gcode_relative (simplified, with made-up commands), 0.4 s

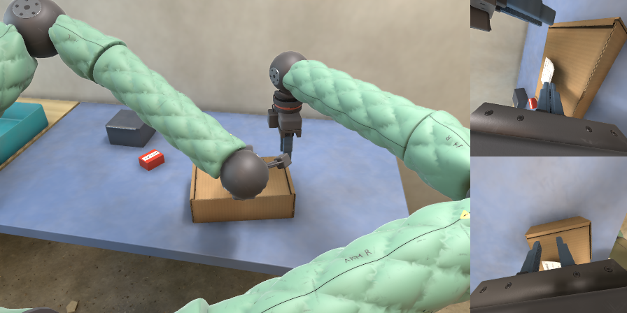R 738 -321 933, 0 0 -100, -93 -37 0, 31. L 634 -238 930, 76 29 -57, -53 -21 -82, 0. Camera -33 -470 1466, 77 28 -57, 32 -95 -3

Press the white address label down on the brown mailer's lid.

T1 G91 G1 X-31.4 Y77.7 Z-13.3
T2 G91 G1 X-4.5 Y-1.3 Z-25.2
